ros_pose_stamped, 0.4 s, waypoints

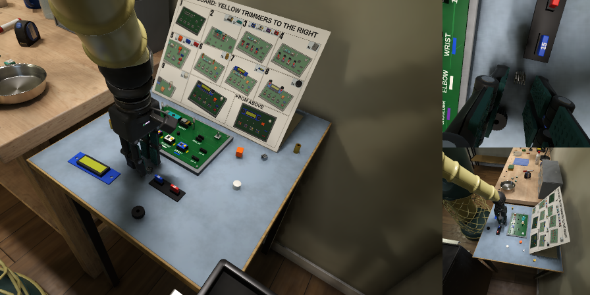R 640 -173 33, 1 0 -100, -97 -24 -1, 28. Base. Camera 474 -584 494, 50 52 -70, 77 -63 9
pose: {position: {x: 0.6395, y: -0.1727, z: 0.0329}, orientation: {x: -0.786, y: 0.618, z: -0.006, w: 0.002}}
gripper: {position: 0.0282}
base: {forward: 0.0000, left: 0.0000, turn_left: 0.000}

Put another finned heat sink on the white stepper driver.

pose: {position: {x: 0.6395, y: -0.1727, z: 0.0209}, orientation: {x: -0.787, y: 0.617, z: -0.006, w: 0.002}}
